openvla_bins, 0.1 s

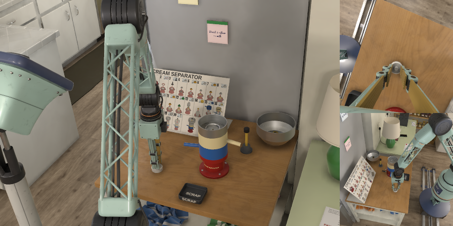R -58 213 1909, 8 84 54, 19 -54 82, 30. Base. Camera 1992, -8 -84 -54

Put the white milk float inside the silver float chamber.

128 128 128 128 128 128 13 128 128 128
